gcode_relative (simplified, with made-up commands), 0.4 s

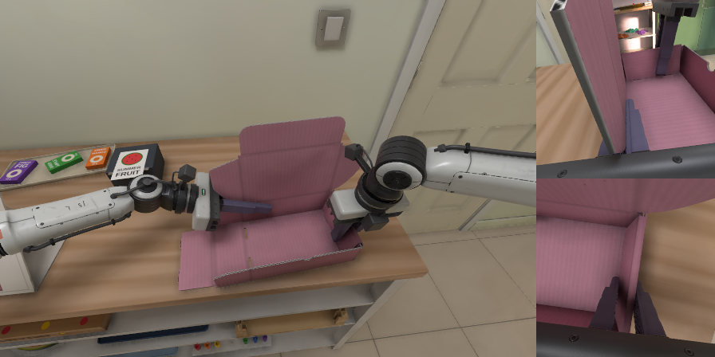R 466 -131 25, 16 8 -98, 29 -96 -3, 21. L 509 51 50, 27 -89 -38, -96 -29 -1, 3. Base. Head 6 45. Camera 151 8 503, 71 7 -70, 10 -99 0

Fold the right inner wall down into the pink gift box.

T1 G91 G1 X-0.2 Y-0.1 Z-0.4 A-0.4 B0.1 C-0.2 S30.7
T2 G91 G1 X0.0 Y0.0 Z0.0 A0.0 B0.0 C0.0 S0.2
